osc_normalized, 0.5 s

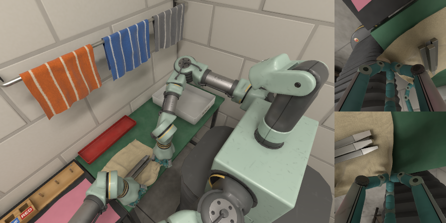R 340 61 852, 3 5 -100, -72 -70 -6, 1, tips 0 -9 143, 7 4 143, -7 4 142. L 326 237 863, -6 -33 -94, 100 -2 -5, 0, tips 0 9 143, 5 -3 142, -5 -3 141. Base. Camera 49 362 1625, 45 -53 -72, -78 -62 -3

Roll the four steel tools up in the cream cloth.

[0.082, 0.000, 0.108, -0.004, 0.102, -0.062, 0.63, 0.000, 0.000, 0.000, 0.000, 0.000, 0.000, 0.000, 0.000, 0.000, 0.092, -0.003, 0.112, 0.088, 0.061, -0.021, 0.63, 0.000, 0.000, 0.000, 0.000, 0.000, 0.000, 0.000, 0.000, 0.000, 0.000, 0.000, 0.000]
